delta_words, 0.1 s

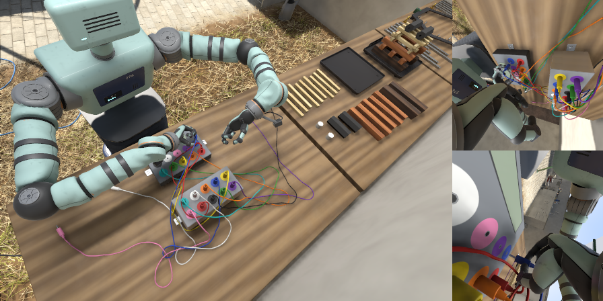R -14 686 405, 84 53 9, -11 0 99, 2, tips 15 28 90, 15 47 92, 5 38 52. L 85 553 312, -37 9 -92, 64 -69 -33, 11, tips 14 -23 90, 14 -56 91, 6 -37 62. Base. Camera 1584, 12 88 46, 99 -14 0

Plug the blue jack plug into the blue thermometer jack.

R right 2 down 3 away 3 tipaway 0 close 2t501509496i501491495m500500500 L right 0 close 1t500500500i499500500m500500500 B500500500
